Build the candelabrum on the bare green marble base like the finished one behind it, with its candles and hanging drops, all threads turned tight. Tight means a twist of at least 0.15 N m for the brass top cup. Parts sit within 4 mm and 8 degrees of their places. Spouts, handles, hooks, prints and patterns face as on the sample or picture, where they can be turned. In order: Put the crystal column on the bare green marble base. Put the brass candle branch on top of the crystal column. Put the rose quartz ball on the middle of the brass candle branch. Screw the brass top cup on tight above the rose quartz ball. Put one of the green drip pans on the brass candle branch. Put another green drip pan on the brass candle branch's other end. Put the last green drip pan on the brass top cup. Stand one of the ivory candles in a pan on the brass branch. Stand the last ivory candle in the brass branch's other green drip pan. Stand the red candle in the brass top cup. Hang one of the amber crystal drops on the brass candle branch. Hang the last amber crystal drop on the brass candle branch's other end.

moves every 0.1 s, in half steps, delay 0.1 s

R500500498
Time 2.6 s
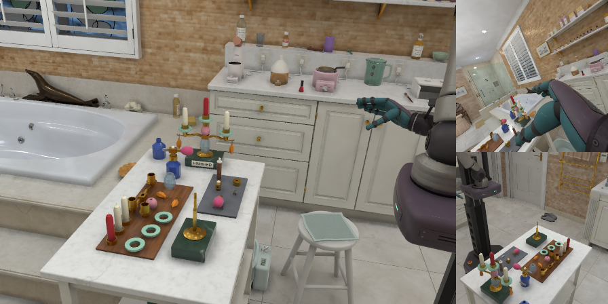C526 R614604547404528509496459591096t515488623i521606624m504606625r487607622l472604602e654519507

B504498502
B515494509
B530489518
B544484526
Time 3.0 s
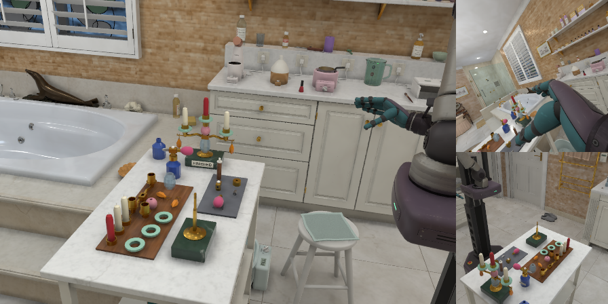C526 R608604549404528507494459591096t515488623i521606624m504606625r487607622l472604602e648519511

B553480531
B557478534
B557479533
B551481530
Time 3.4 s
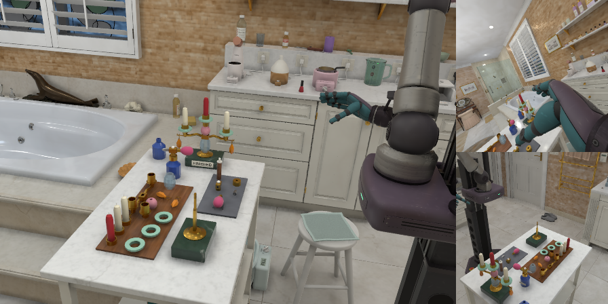C526 R583604560404528499487459590096t515488623i521606624m504606625r487607622l472604602e631519522

B541485525
B527490517
B513496508
hold
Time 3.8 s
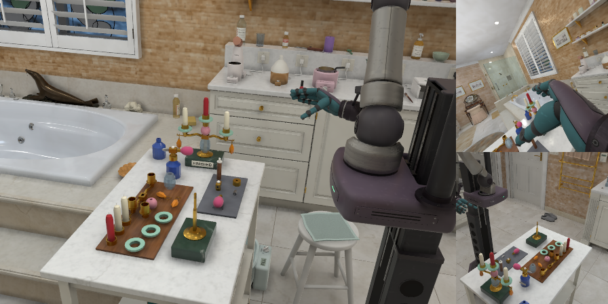C526 R563605566404528492481459589096t515488623i521606624m504606625r487607622l472604602e610519532

hold
hold
R496500501
hold
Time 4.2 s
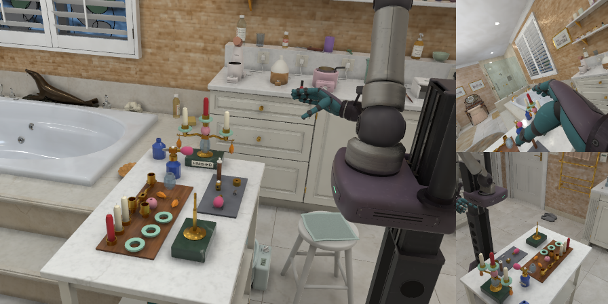C526 R564604565404528493481459589096t515488623i521606624m504606625r487607622l472604602e610519532

hold
hold
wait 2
Ri501500500r500494501l500499500
Ri502500500m501500500r500467498l502482507
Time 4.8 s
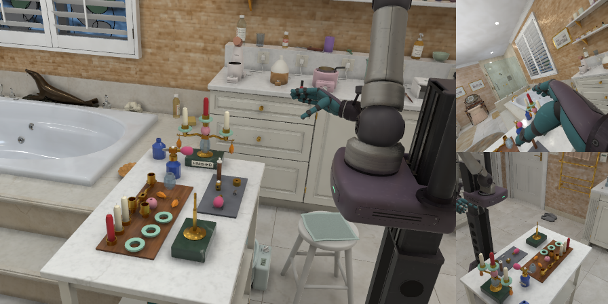C526 R564604565404528493481459589096t515488623i521606624m504606625r487607622l472604602e610519532

Rm502500500r502438474l505451500
Ri502500500m502500500r502444453l507437475
Rr503468451l505455455
Rl503483458
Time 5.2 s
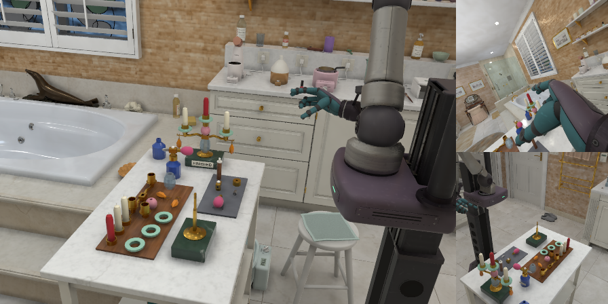C526 R564604565404528493481459589096t515488623i523605624m506606625r489547599l476556603e610519532

Rr500499490l500499479
Rl501500496
R494502499498500500500t500510501i500486501m500489500r500501496l501500497
R480508497492504497500t500512501i500485501m500488500
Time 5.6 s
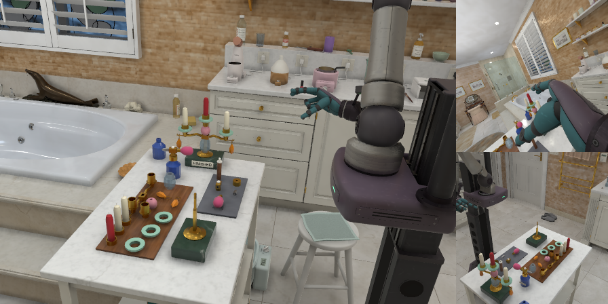C526 R564604565404528493481459589096t515488623i524605624m506606625r490540570l478538562e610519532

R462514496483506491500t500513501i500487500m500488500
R442522497474510488500t500512500i500491500m500488500
R428526496464512484500t500506500i500495500m500490500
R422530496460516481500t500505500i500496500m500495500
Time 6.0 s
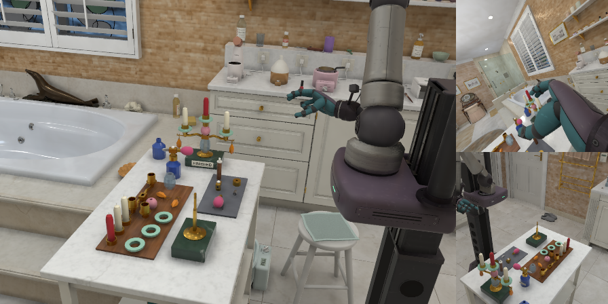C526 R559606565405531493483467593073t515502624i524589625m506592625r490540566l479539559e607517530

R424530496458516481500t500504500
R428530495456516481500t501517499i499492500m500493499r500500498l500501499
R430528497456514481500t500505500i500497500m500497500r500500499l500501500
R430528497456514481500t500499500i500501500m500499500r501500500
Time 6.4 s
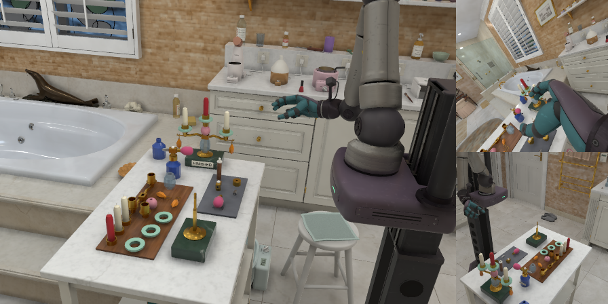C526 R546612565408538493489491599059t515511624i524584625m506585625r490540566l479539559e599512523

R429528499456514481500r500500501l500500501
R429530499456514483500
R427532498456514483500
R423536498456512483500
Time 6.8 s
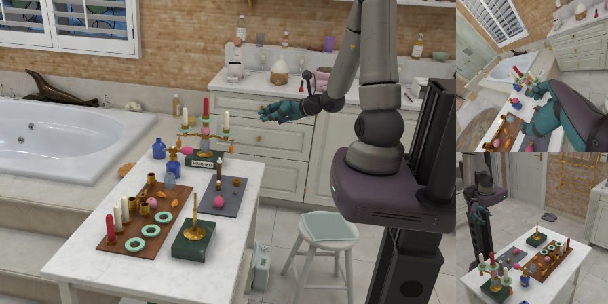C526 R534617564412546489497518598059t515510624i524584625m506584625r490540566l478539560e593509516

R417542499456512481500
R409548500456514481500e471518532
R401556500461514480500e455526541
R391564497467516478500e425534539
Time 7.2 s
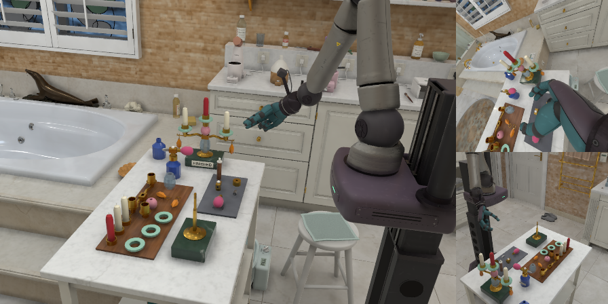C526 R521624564415551483507542590059t515510624i524584625m506584625r490540566l478539560e588510516

R389568494477514478500e384538514
R394568493490514476500
R402564492500512476500
R412558494510512475500
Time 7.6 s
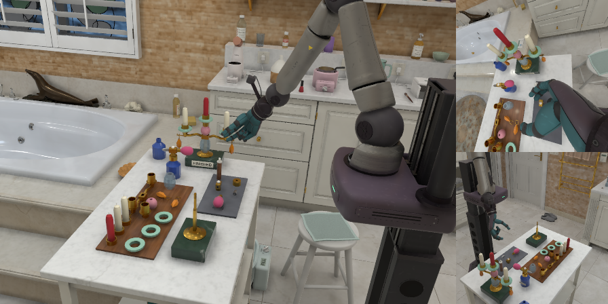C526 R502636564421558481520555581059t515510624i524584625m506584625r490540566l478539560e572516521

R420552493516512476500
R424550492520510475500
R422552492525512474500
R416558491527512468500e368604365
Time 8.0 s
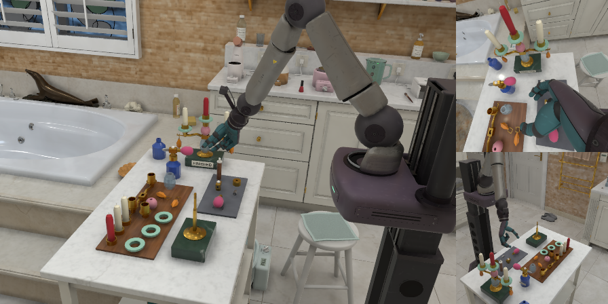C526 R488646563429570490533545583060t515510624i524584625m506584625r490540566l478539560e546525506

R410562492530514466500e384618378
R410562492532514465500e407620412
R410564492532514465500e425618451
R412564492530514466500e441612490
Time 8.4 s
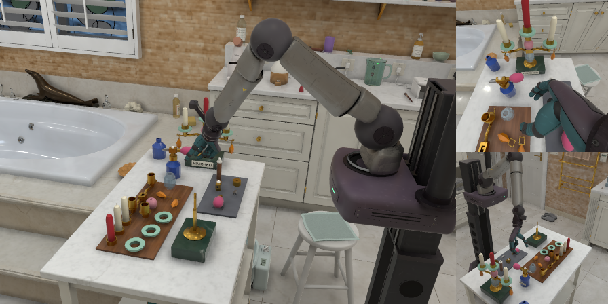C526 R474657562443582507546525585060t515510624i524584625m506584625r490540566l478539560e526542487

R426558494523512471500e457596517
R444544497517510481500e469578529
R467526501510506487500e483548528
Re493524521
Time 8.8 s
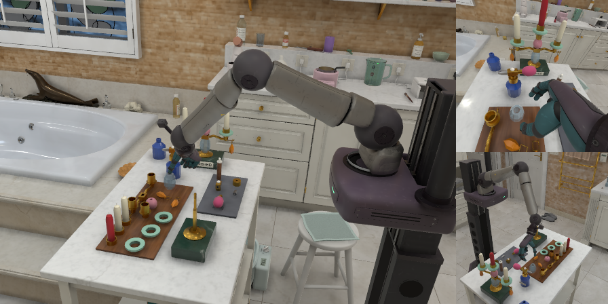C526 R460668562461589524555502584060t515510624i524584625m506584625r490540566l478539560e517561488

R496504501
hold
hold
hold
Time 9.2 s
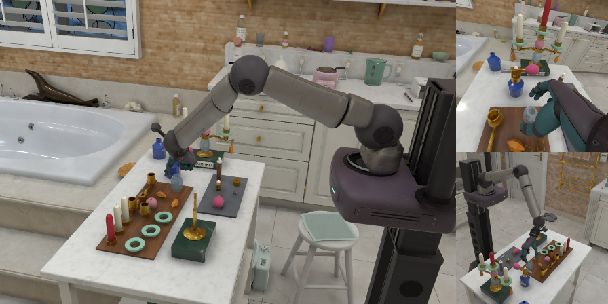C526 R459669562463589525555500583060t515510624i524584625m506584625r490540566l478539560e517562489

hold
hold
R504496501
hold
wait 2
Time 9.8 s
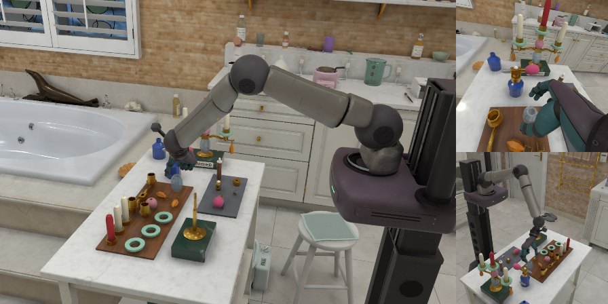C526 R459669562462589525555500583060t515510624i524584625m506584625r490540566l478539560e517561489

hold
R504490499500504500500
R507480497500510500500
R514476490500518500500
R521482485500524500500e503492507
R528496480500528500500e502498511
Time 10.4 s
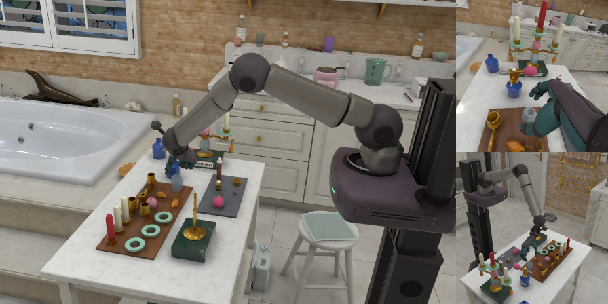C526 R460667561464589527559500581060t515510624i524584625m506584625r490540566l478539560e517560489

R530508478500530500500e498506510
R528516480500526500500e497512508
R521516483500520500500e496512510
R513512492e500508514
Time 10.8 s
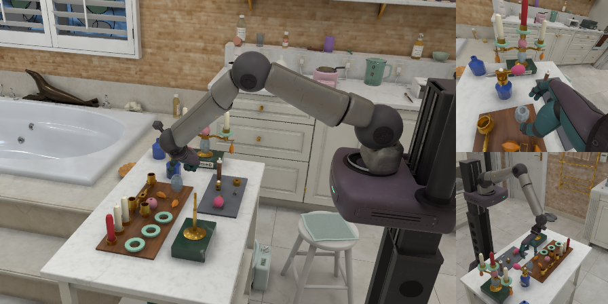C526 R465668558469589533573500569060t515510624i524584625m506584625r490540566l478539560e517560491

R509506497500506500500e500506514
R506502501e500504512
hold
hold
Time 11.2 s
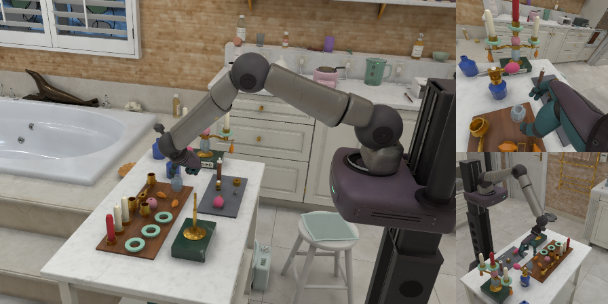C526 R466669557470589534575500566060t515510624i524584625m506584625r490540566l478539560e518561492

hold
R497514506500500502500
R492532513
R484554522
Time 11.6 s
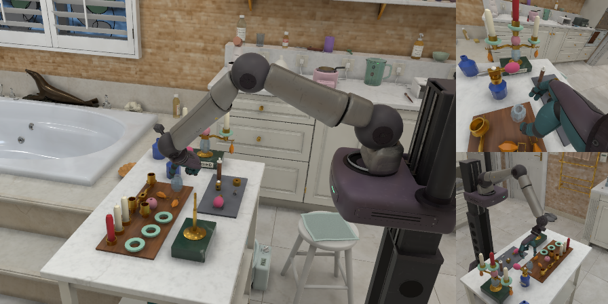C526 R466670557470589534575500566060t515510624i524584625m506584625r490540566l478539560e518561493

R482564525
R484558524
R487544516
R492524511
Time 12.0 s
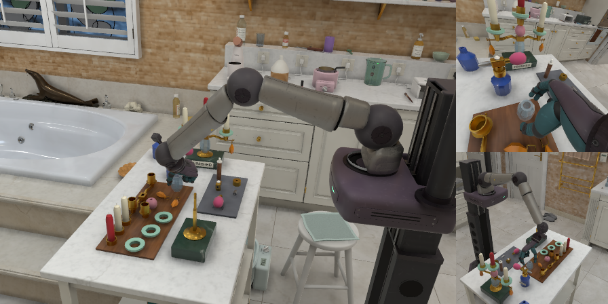C526 R463680561470589534575500566060t515510624i524584625m506584625r490540566l478539560e515571497

R497512506
hold
hold
hold
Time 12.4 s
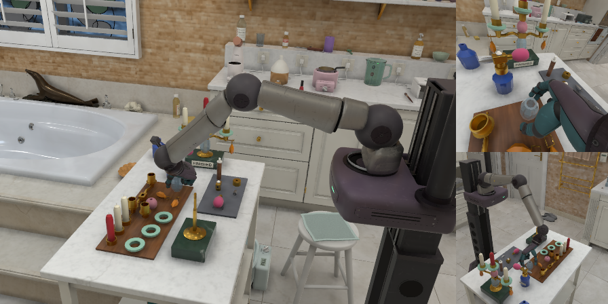C526 R462682562470589534575500566060t515510624i524584625m506584625r490540566l478539560e515575498

Rt500506500i500495500m500495500
R502500500
Ri500495500m500495500
Rt500504500i500495500m500495500
Rt500504500i500495500m500495500
Ri500495500m500495500
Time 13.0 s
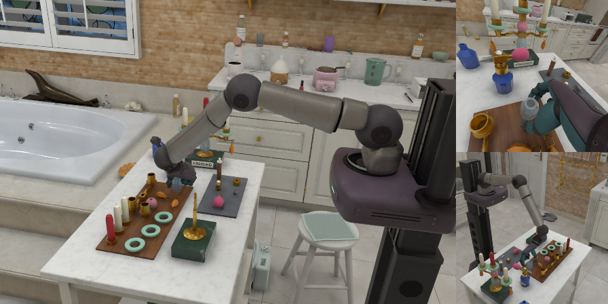C526 R462683562470589534575500566048t515516624i524579625m506578625r490540566l478539560e515575498

Rt500504500i500495500m500495500
Rt500504500i500495500m500495500
Rt500502500i500499500m500499500
R502496500t500508499i500497499m500498499r500500499l501500499
R502480500t501513498i499495499m500495498r500500497l501500497
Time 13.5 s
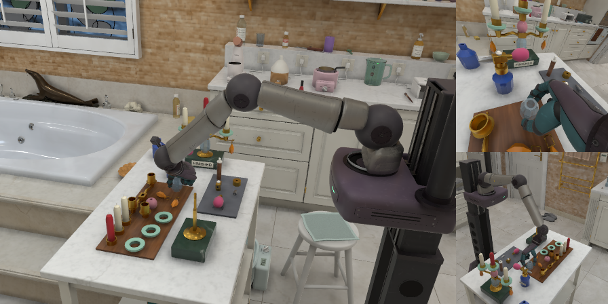C526 R462683562470589534575500566041t515518625i524574626m506574626r490540566l479539560e515575498

R502458500500496500500t501515497i499494499m500494498
R504424499500486500500t501516497i499492499m500492498r500500497e512430486
R507396493500474500500t501515497r500500497l501500498e524396476
R512380478500464500500l501500498e534376463
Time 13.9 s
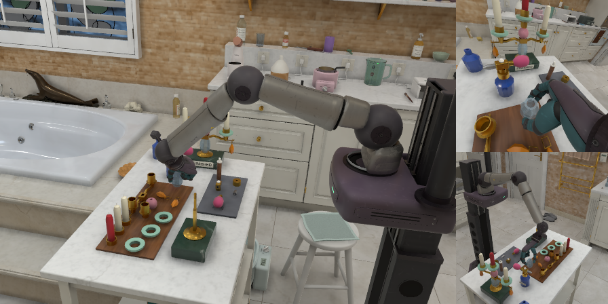C526 R462675562468589533572500569038t515520624i524573626m506573625r490540563l479539557e516570497

R517380458500458500500m500492498r500500497l500500498
R524396439500454500500r500500497l500500498
R528412426500452500500
R529430418500452500500r500501497l500501498
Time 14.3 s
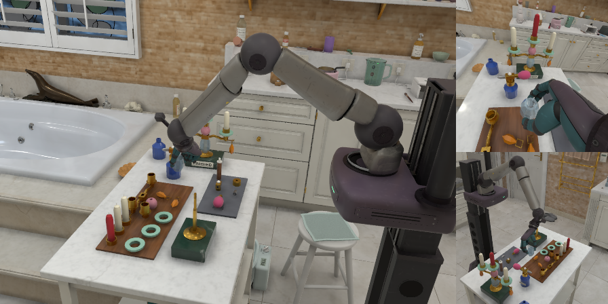C526 R464656555461589524553500585038t515520624i524573626m506573625r490540559l479540554e523549490

R530442414500452500500
R530452412500452500500e553434434
R531458410500452500500r500501499l500501498
R531464408500450500500
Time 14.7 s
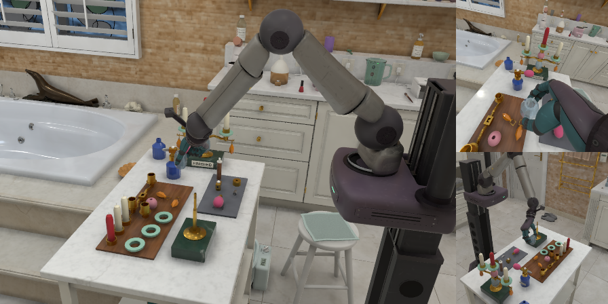C526 R468646540456589513528500596038t515520624i524573626m506573625r490541557l478541552e532534480

R531468406500450500500
R531470406500452500500r499501499
R534472404500452500500
R534470400500452498500
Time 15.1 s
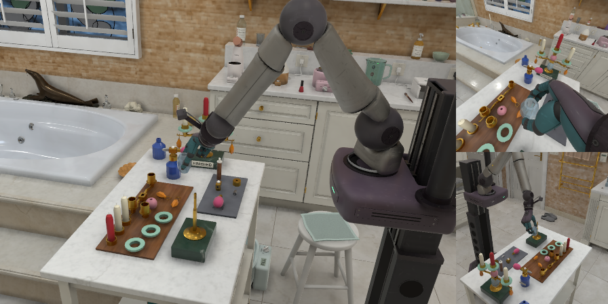C526 R473641523454589500499500600038t515520624i524573626m506573625r490542556l478541551e541526468

R537470397498452498500
R536466390498452500500
R536466386498454500500
R533470394500460500500
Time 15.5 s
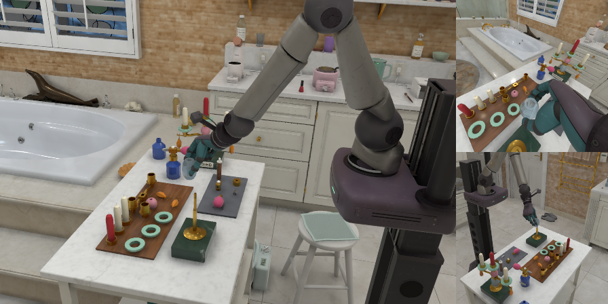C526 R479636505457589487472500596038t515520624i524573626m506573625r489542556l478541551e552518463

R529478409500470500500
R520498440500482500500
R511512467
R506516487
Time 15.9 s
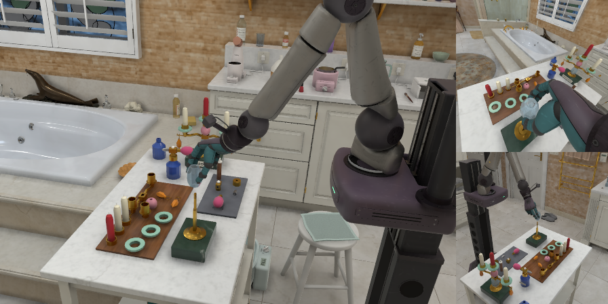C526 R483634490460589480456500590038t515520624i524573626m506573625r489542556l478541551e561513464

R505512497
hold
R504500503
hold
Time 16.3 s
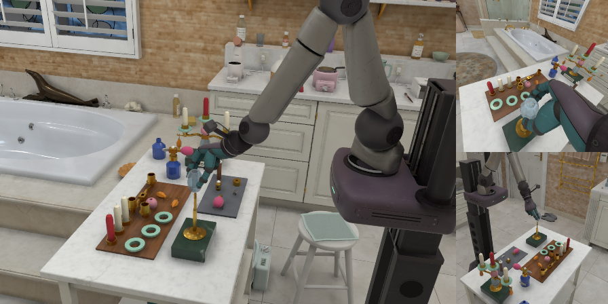C526 R484636489460589480456500590038t515520624i524573626m506573625r489542556l478541551e560514464

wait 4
R503498505
hold
hold
R502498502
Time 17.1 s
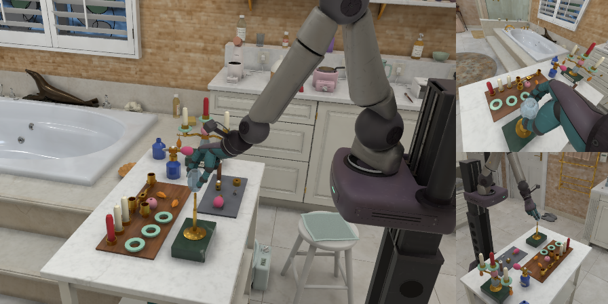C526 R484636489460589480456500590038t515520624i524573626m506573625r489542556l478541551e560514464

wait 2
R504506503496500499500
R504512503494500499500
R503518505
R504520503496500499500t502515497r500501500
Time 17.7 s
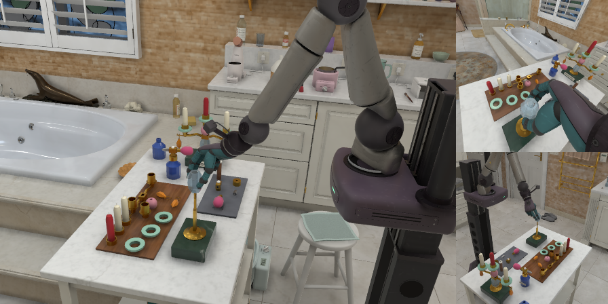C526 R484638489460589478456503590038t515520624i524573626m506573625r489542556l478541551e558514466

R504524503
R504530501
R502546502
R502560502
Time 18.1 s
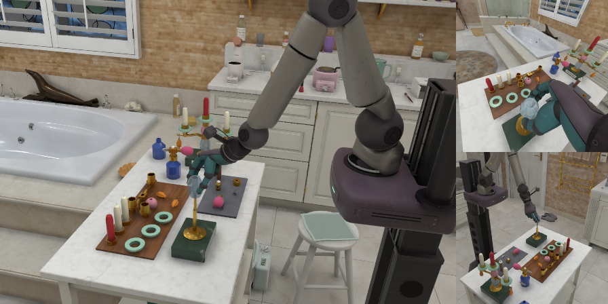C526 R484642489460589477456503590038t516520624i524573626m506573625r490543556l478541551e555516467

R502574502
R504580501
R504582501
R504580501
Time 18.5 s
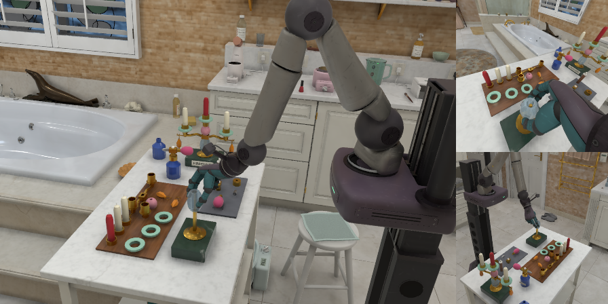C526 R484654489460589477456503590038t516520624i524573626m506573625r490543556l478541551e544523469

R504576503
R504566501
R504550501
R502534500
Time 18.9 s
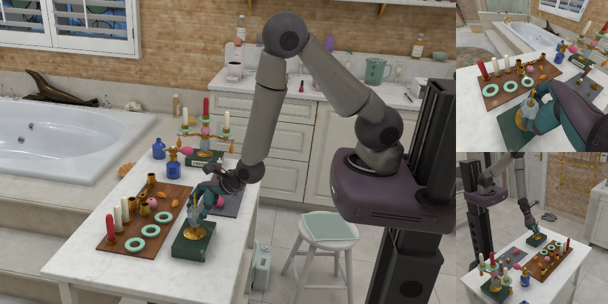C526 R484667489460589477456503590038t516520624i524573626m506573625r490543556l478541551e533534471

R502518502
hold
R502502502
hold
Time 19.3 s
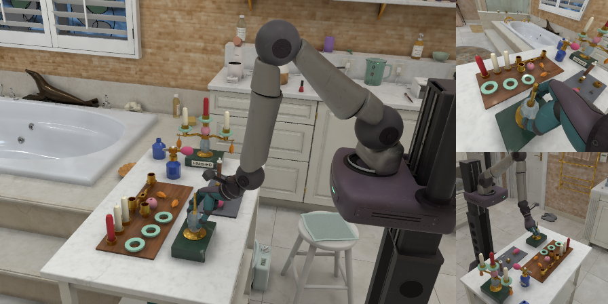C526 R484671489460589477456503590038t516520624i524573626m506573625r490543556l478541551e529538472

hold
R502500500t501507499i499496499m500496499
Rt500501500i500500501m500499500
Rt500498500i500502500m500502500
R504496501t500496500i500504500m500504500
R511480506t500490500i500511499m500511500r500499502l500499501
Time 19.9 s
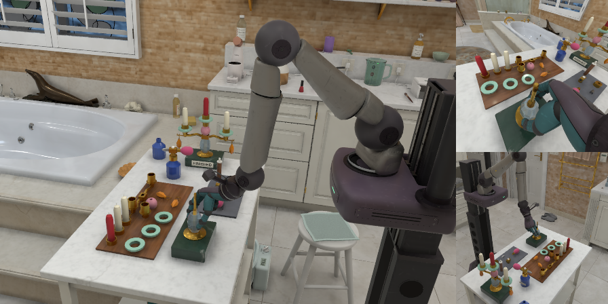C526 R484671489460589477456503590042t515518625i524575626m506575625r490543556l478541551e529539472

R520460513t500490500r500498504l501498505
R527442523506496503500t500494500r500499503l500499504
R529440531512494504500i500502500m500502500r500499506
R521460548519488507500t500501500l501499505
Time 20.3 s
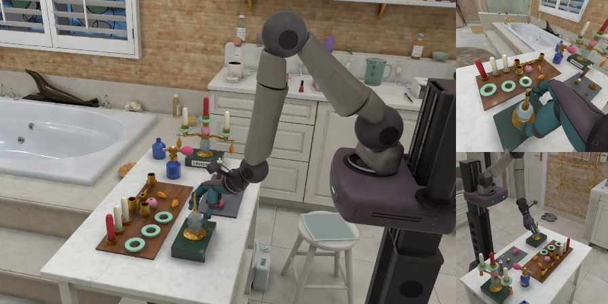C526 R487664491460589478455502589061t515509625i524585625m506585625r490541560l478540555e533534473

R510484562527486510500i500499500r500499505l501499504e488512510
R496506576532480513500r500500502l501499504e461542514
R487514581536478518500r500500502
R477518581537474520500
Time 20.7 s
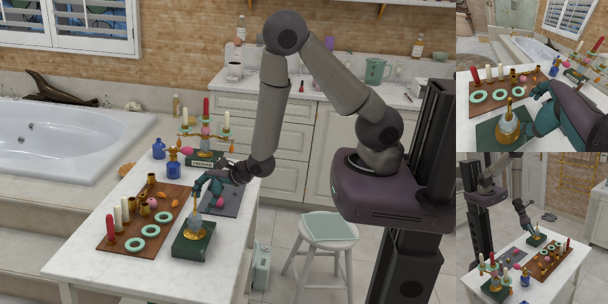C526 R487662502456589488447485584060t515509625i524584625m506585625r490540565l479539559e533533475

R469518582537474520500
R456518582535472520500
R444518584533468520500
R427520588526464516500
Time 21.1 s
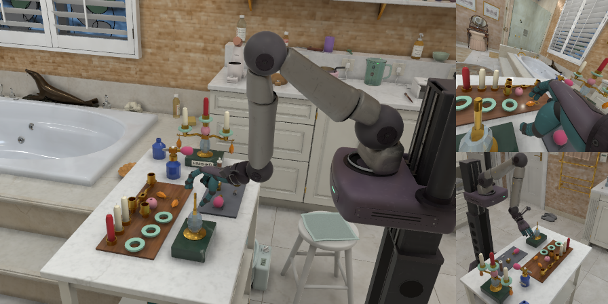C526 R479665518446584500437460567060t515509625i524584625m506585625r490540566l479539560e522549480

R412520591519458509500
R401518587507458495500e487542569
R398514581499458482500e499522569
R399510571493462470500
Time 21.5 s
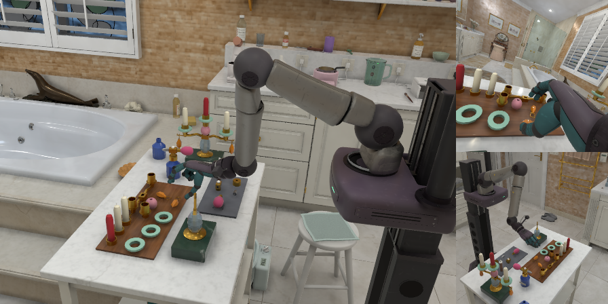C526 R466668530445584494425455549060t515509625i524584625m506585625r490540566l479539560e519557489

R405508564492466464500
R410506558492472460500
R412504555493474458500e503526555
R412504555495476459500e491552533
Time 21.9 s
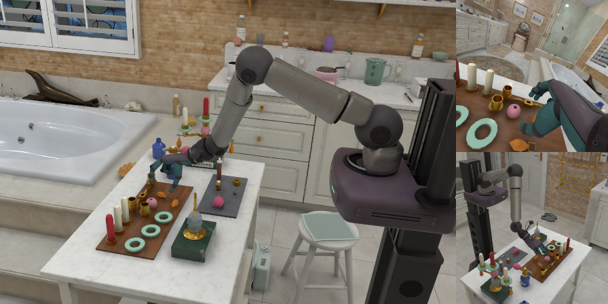C526 R450671540466592480410474534060t515509625i524584625m506585625r490540566l479539560e520558501

R414504553496478461500e479582519
R428506545499482467500e481586515
R446504532500488476500
R469502517500494486500
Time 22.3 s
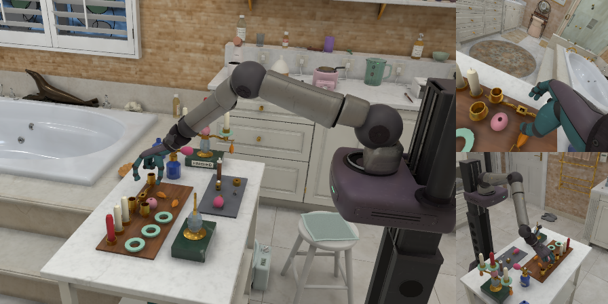C526 R436672549491596475402497522060t515509625i524584625m506585625r490540566l479539560e517572507

R485500508499498492500
hold
R500498500
hold
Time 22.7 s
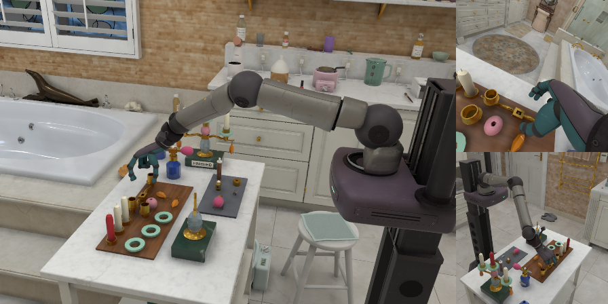C526 R434673550495597475402501521060t515509625i524584625m506585625r490540566l479539560e517576507

hold
hold
hold
R503498496
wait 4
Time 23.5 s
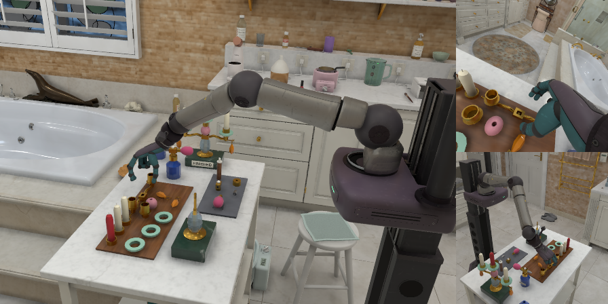C526 R434672550495597475402500521060t515509625i524584625m506585625r490540566l479539560e517576507

R503514496t500511500i500489500m500489500
R502534490500498502500t500504500i500498500m500498500
R503558484t500503500i500496500m500496500
R501568482t500503500i500495500m500495500
R501562484i500495500m500495500
